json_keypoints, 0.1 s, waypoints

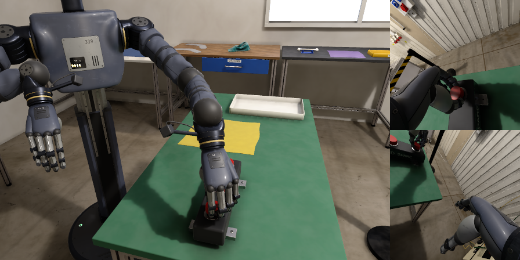R 468 -129 166, 0 0 -100, 100 0 0, 96, tips 15 -12 123, 21 106 124, 4 106 125, -13 107 122, -28 104 102. L 756 181 91, 0 0 -100, -97 24 0, 29, tips 15 -23 124, 21 -67 126, 4 -68 125, -12 -61 122, -28 -62 109. Base. Camera 1182 -48 542, -81 37 -46, 42 91 -3
{"right": {"points": [468.3, -129.2, 286.4, 410.2, -129.2, 166.4, 526.2, -129.3, 166.3], "thumb": [14.9, -12.0, 123.1], "index": [21.1, 105.6, 124.2], "middle": [3.9, 106.3, 125.3], "ring": [-12.5, 106.7, 121.6], "little": [-28.1, 104.3, 102.2]}, "left": {"points": [755.4, 181.6, 211.3, 732.0, 187.0, 91.2, 779.8, 175.3, 91.5], "thumb": [15.0, -23.1, 124.4], "index": [21.0, -67.0, 126.0], "middle": [3.9, -67.8, 125.3], "ring": [-12.1, -60.7, 121.7], "little": [-27.7, -61.8, 109.5]}, "base": [0.0, 0.0, 0.000]}

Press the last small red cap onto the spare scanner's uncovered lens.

{"right": {"points": [468.1, -129.3, 286.5, 410.1, -129.3, 166.5, 526.1, -129.3, 166.4]}, "left": {"points": [756.1, 181.3, 202.5, 739.2, 185.4, 82.5, 773.0, 176.9, 82.6], "thumb": [14.4, -33.6, 122.9], "index": [20.8, -59.9, 124.2], "middle": [4.1, -63.2, 123.8], "ring": [-12.1, -61.3, 121.7]}}
